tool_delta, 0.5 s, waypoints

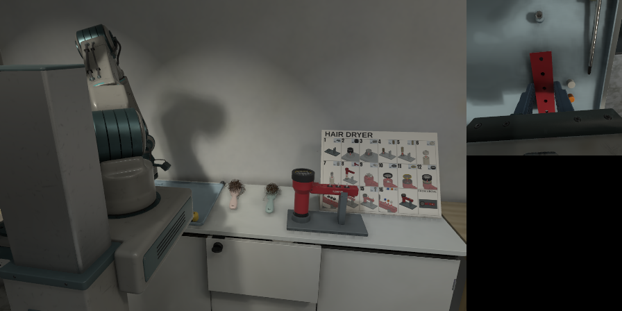R -328 527 1112, -1 100 1, -19 1 -98, 31. Base. Camera 557, -1 31 95, 100 2 0

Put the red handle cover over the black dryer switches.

R635509408500500500494
